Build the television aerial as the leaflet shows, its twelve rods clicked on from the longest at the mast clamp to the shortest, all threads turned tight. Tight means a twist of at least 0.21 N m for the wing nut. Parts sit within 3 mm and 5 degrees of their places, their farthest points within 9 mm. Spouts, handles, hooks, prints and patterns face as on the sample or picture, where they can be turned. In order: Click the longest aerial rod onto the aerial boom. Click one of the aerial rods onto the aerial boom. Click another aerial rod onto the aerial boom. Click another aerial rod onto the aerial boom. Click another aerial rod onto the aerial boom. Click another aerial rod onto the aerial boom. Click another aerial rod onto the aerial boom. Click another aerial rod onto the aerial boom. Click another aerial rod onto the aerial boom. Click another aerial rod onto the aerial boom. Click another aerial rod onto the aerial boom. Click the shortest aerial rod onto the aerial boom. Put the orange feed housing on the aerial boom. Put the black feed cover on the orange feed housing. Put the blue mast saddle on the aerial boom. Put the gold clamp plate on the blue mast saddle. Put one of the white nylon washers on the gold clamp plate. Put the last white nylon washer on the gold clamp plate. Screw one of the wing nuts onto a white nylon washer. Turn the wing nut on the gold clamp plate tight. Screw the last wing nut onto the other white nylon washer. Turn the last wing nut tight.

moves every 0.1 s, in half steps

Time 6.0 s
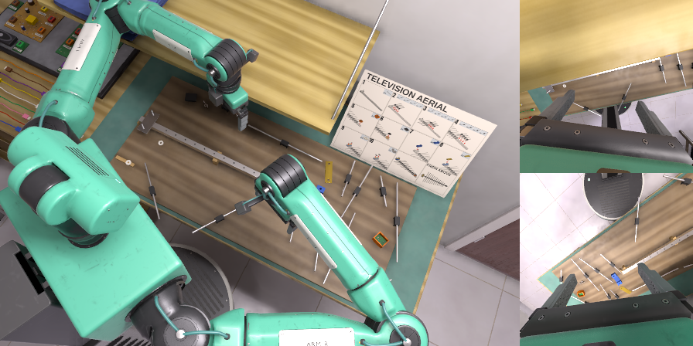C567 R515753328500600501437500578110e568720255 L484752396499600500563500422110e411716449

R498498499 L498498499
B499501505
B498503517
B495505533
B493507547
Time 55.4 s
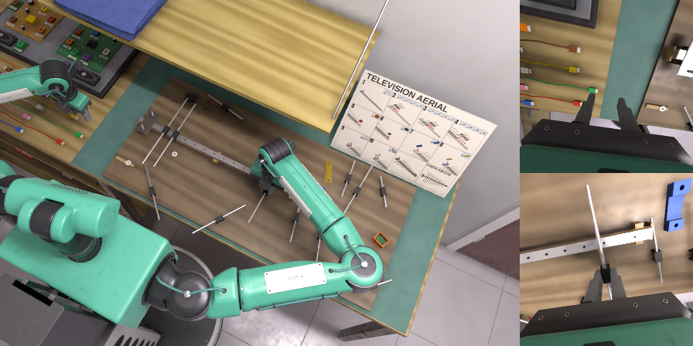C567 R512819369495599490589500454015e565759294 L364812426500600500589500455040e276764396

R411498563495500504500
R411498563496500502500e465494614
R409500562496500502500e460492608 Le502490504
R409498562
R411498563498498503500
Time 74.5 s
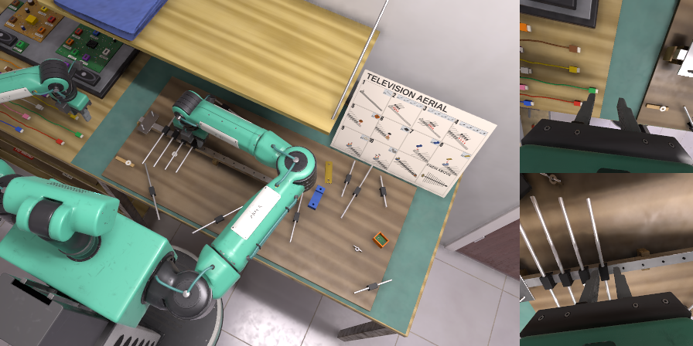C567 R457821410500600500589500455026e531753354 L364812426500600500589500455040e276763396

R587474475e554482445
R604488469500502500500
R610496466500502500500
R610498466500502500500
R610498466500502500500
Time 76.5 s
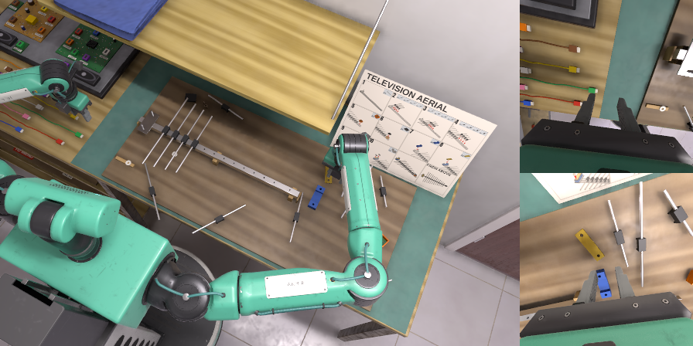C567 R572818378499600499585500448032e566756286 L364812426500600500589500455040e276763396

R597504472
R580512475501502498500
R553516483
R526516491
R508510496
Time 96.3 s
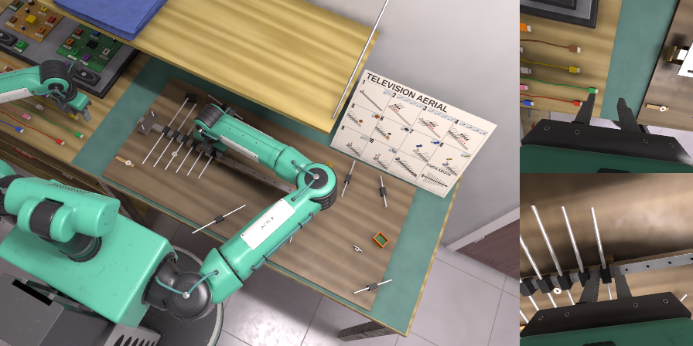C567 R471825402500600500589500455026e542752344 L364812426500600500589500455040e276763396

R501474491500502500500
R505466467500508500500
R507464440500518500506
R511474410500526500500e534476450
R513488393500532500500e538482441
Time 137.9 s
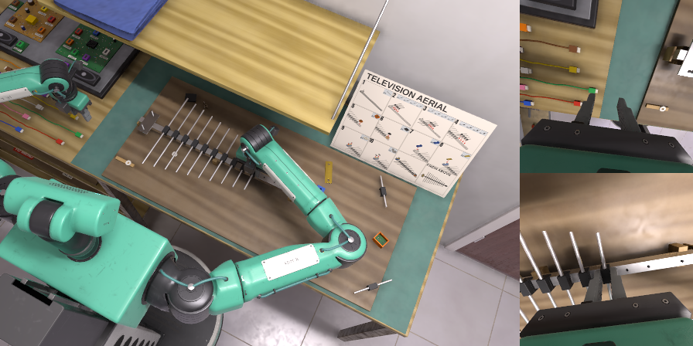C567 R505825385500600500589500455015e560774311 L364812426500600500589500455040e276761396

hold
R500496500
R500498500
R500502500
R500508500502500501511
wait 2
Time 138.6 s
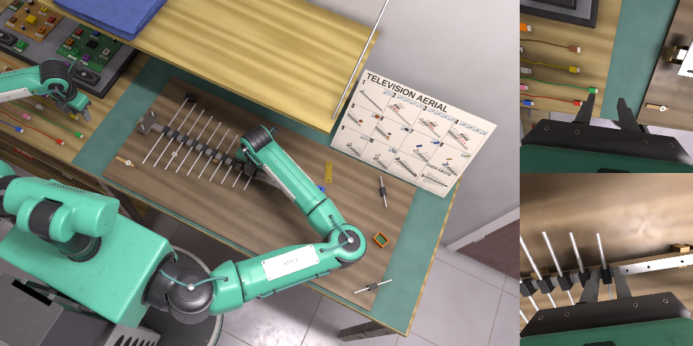C567 R505826386500600500589500455026e560774311 L364812426500600500589500455040e276761396

R501502498
R499500497
R499490497
R505476493
R520464478500504500500
R541462458500510500506
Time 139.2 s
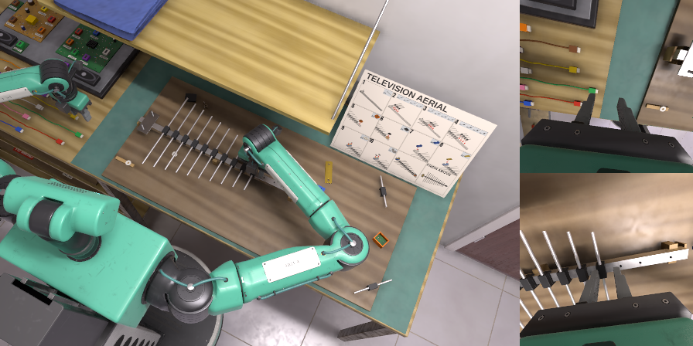C567 R507821383500600500588500453026e561772309 L364812426500600500589500455040e276761396

R562472438500516500500
R575486423500520500500e523484395
R581496417500520500500e517486386 Le505510503
R583498418500520500500e511486384
R580500419500520500500
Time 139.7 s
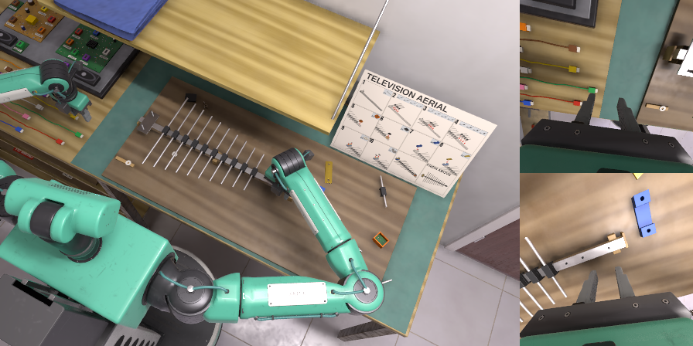C567 R528818363500600501579500438032e566768282 L364812426500600500589500455040e276763396

R580498419500520500500
R581500417498520499500
R581500417498520499500
R581498420500520500500
R581498420500520500500
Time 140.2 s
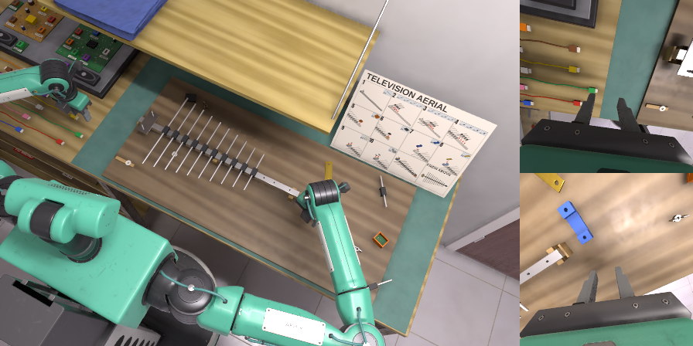C567 R550818342500600501566501425032e563766252 L364812426500600500589500455040e276763396

R580500419500522500500
R578500418500520500500
R580498419498520499500
R580498419498520499500
R580498419500520500500
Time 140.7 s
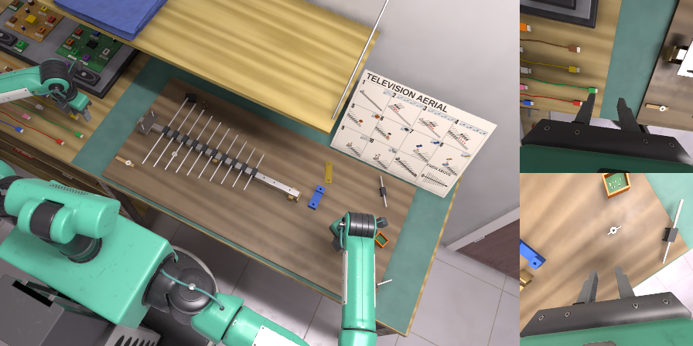C567 R571818320500600500550500414032e554762231 L364812426500600500589500455040e276763396

R580498419500520500500
R580498419498520499500e474498456
R579500421498520499500
R571506428501518498500
R559512439501516498500
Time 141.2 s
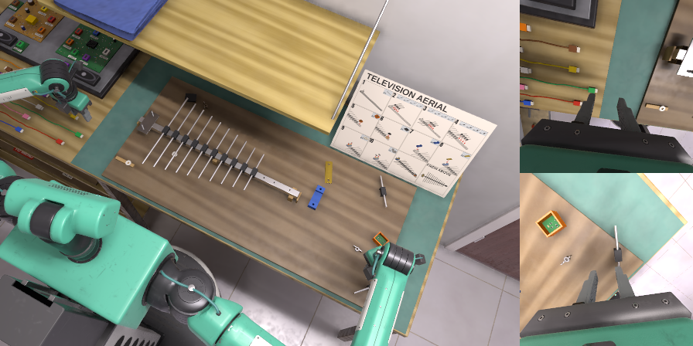C567 R592819300500600500534501406032e547760219 L364812426500600500589500455040e276763396

R537514460498510499500
R518516481498506499500
R506512492
hold
hold
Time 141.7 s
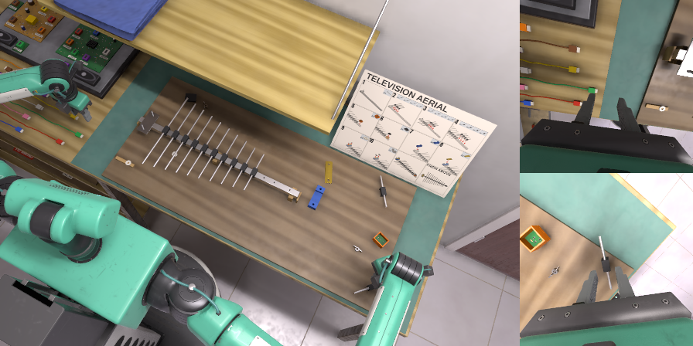C567 R596822296500600500531500405032e546759218 L364812426500600500589500455040e276763396

hold
hold
hold
R496498502
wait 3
R498504499
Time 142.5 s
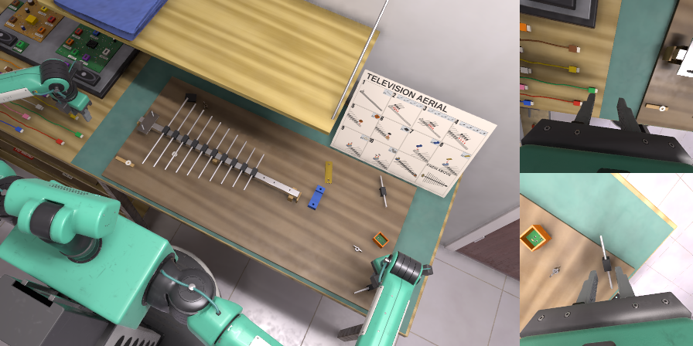C567 R595822296500600500531500405032e546759218 L364812426500600500589500455040e276763396

R498514499
R497528498
R496538499500498500500
R496538499
R498530499
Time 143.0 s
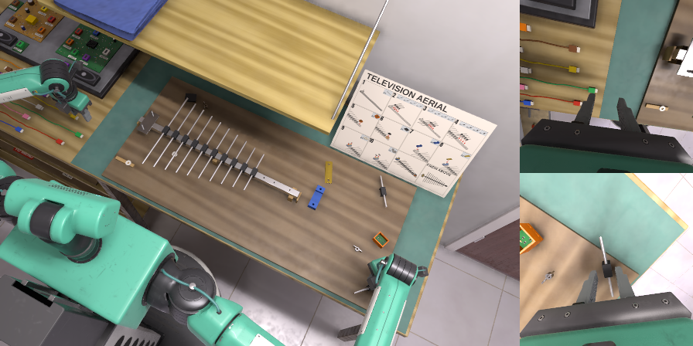C567 R595830296500600500532500405032e547759219 L364812426500600500589500455040e276763396

R498520499
R498512499
hold
hold
R498498499500500500468
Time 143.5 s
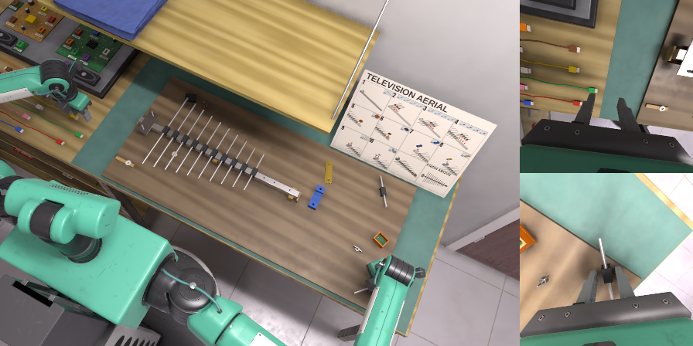C567 R595834296500600500532500405032e547759219 L364812426500600500589500455040e276763396

hold
hold
hold
hold
hold
R498486499
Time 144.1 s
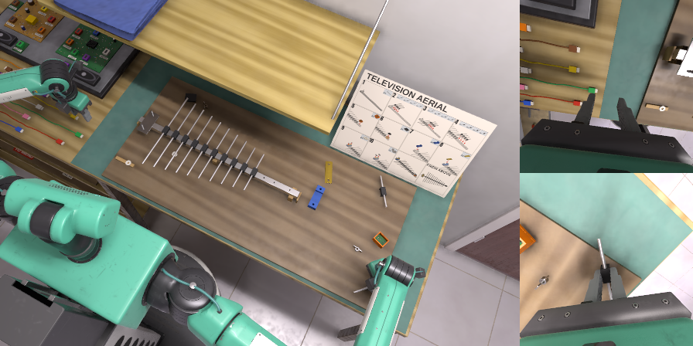C567 R595833296500600500532500405015e547759219 L364812426500600500589500455040e276763396

R497472501
R489452509500498500500e498506496
R475440522499494502500e502508501
R455444544496488502500e513510516
R438458566496482502500
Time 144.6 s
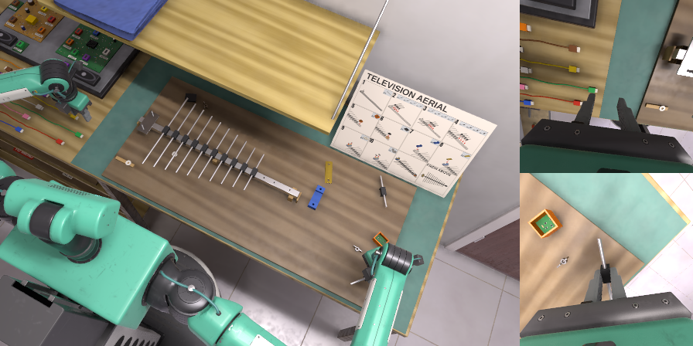C567 R588821303499600498537499407015e548760220 L364812425500600500589500455040e276763396

R428472577495480504500
R422484578495480504500
R422492578495480504500
R422496578495478504500
R422498578495478507500
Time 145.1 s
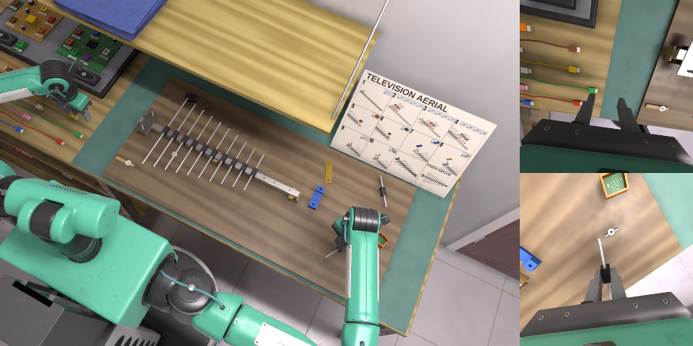C567 R568818324497600493555496416015e556763234 L364812426500600500589500455040e276763396

R421498579495480507500
R423498581497480505500
R424498579495478504500
R424498579497480505500e526510600
R422498578495480507500
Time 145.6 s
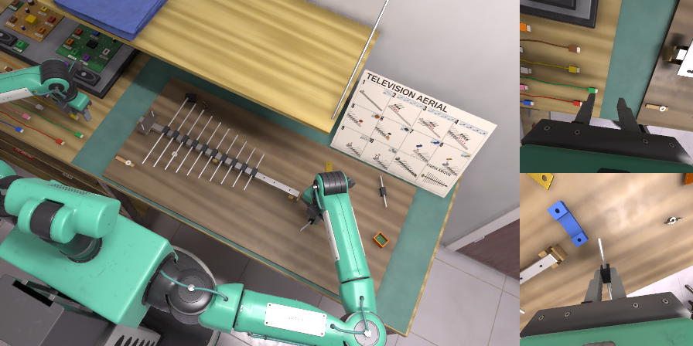C567 R548818346494599488570495428015e564767258 L364812426500600500589500455040e276763396

R422498578495480507500
R424498579497480505500
R424498579498480506500
R422498578497478508500
R429500572497480508500
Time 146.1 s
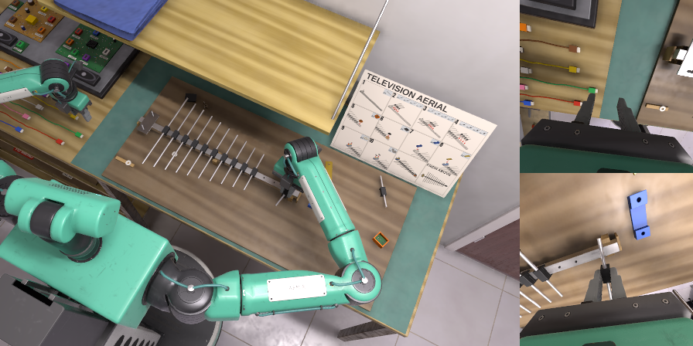C567 R528818367491598482583497444015e566770287 L364812426500600500589500455040e276763396

R435500567498482506500e486502595
R443500558499486504500e483500585
R452502549499488504500
R462506537498490503500
R472506527499492502500
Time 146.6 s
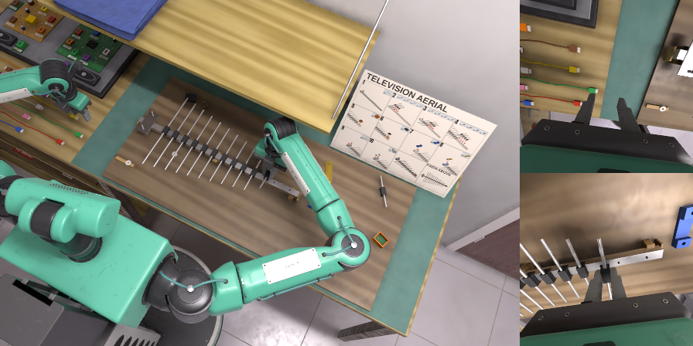C567 R515819381490597479589499454015e562771308 L364812426500600500589500455040e276763396

R483508515
R492510504502498501500
hold
hold
hold
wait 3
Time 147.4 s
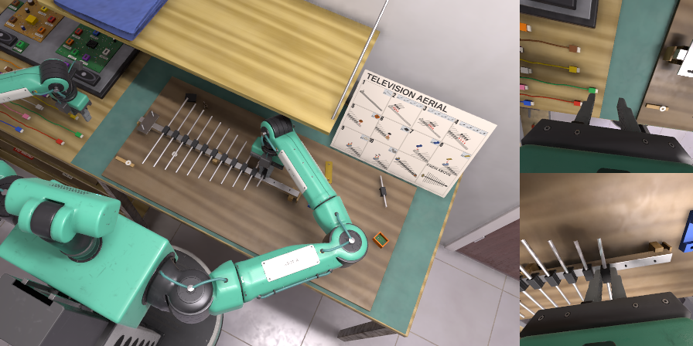C567 R513821383490597479589500455015e561772311 L364812426500600500589500455040e276763396

R502500497
hold
hold
hold
R502508497
R502518497
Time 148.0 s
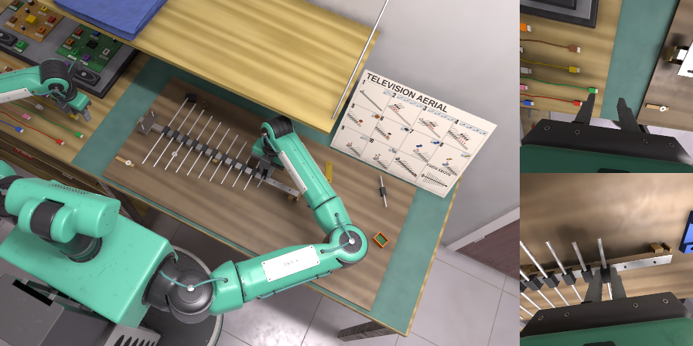C567 R514823382490597479589500455015e561773311 L364812426500600500589500455040e276763396

R498514492
R495504487503500499500
R495500489512500493500
R497502493522500489500
R499502494526500486500
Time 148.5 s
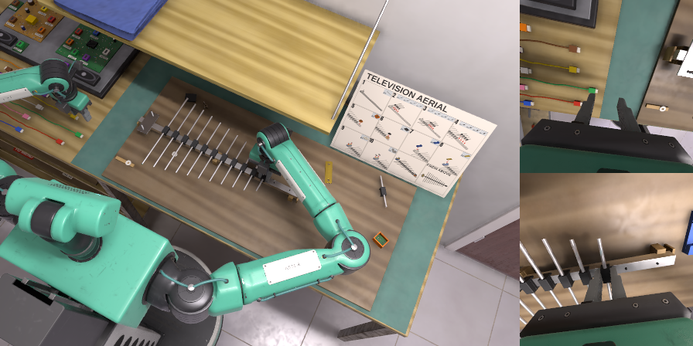C567 R513824381496599491589500455015e562773307 L364812426500600500589500455040e276763396

R499504497525500488500
R501512498516500494500
R501520498
R503524499
R503530499
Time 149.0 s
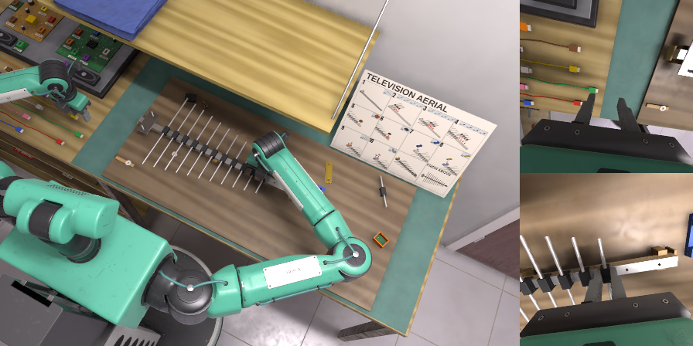C567 R513825381500600500589500455015e563774303 L363812425500600500589500455040e276763396

R503532499
R503530499
R503518499
R503506499
R503498499
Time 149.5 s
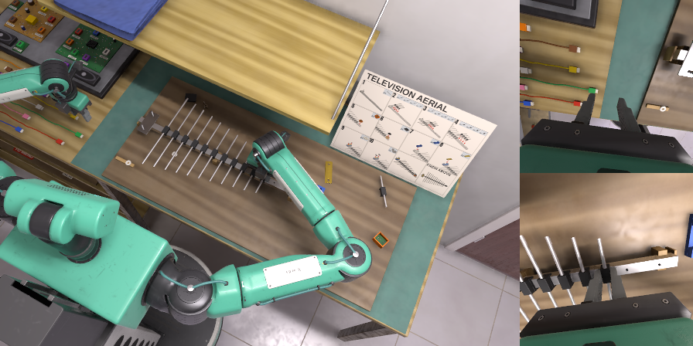C567 R513825381499600500590500455015e563774303 L364813426500600500589500455040e276763396

R501490498
hold
R501490498501500498500
hold
hold
hold
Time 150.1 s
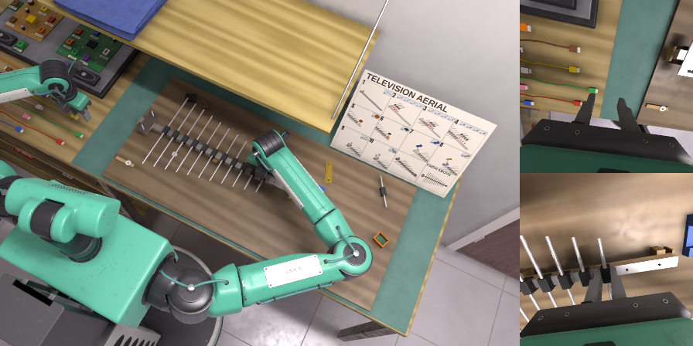C567 R513824381500600500589500455015e563773303 L364812426500600500589500455040e276763396

R501502498
R501508498502500501511
hold
R501502498
hold
R499498497
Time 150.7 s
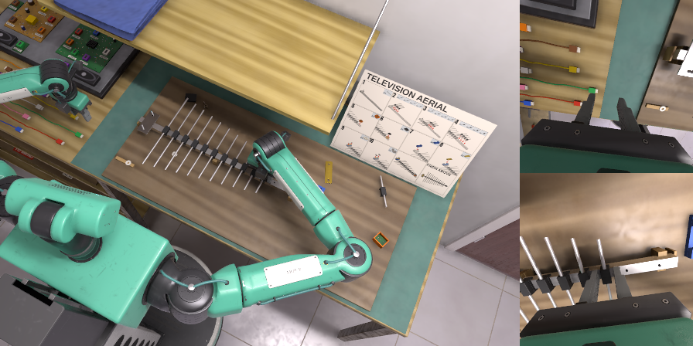C567 R513826381500600500589500455026e563774303 L364812426500600500589500455040e276763396

R499488497
R504476498
R525462495500496500500
R551456493500492500506
R579464491500488500500e510474461
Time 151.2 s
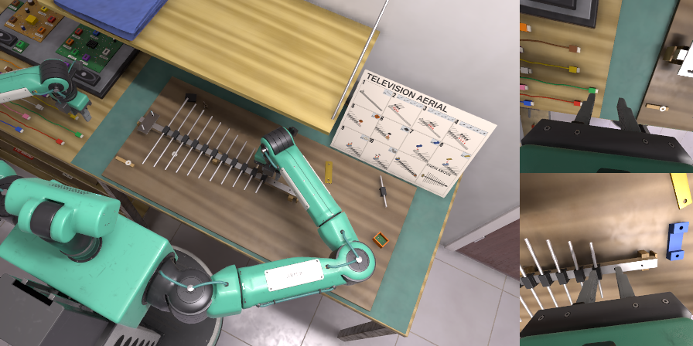C567 R520818381500600500591500459032e564771300 L364812426500600500589500455040e276763396

R600478488500484500500
R610488488500482500500
R613496488500482500500
R612498489500484500500
R612498489501484498500
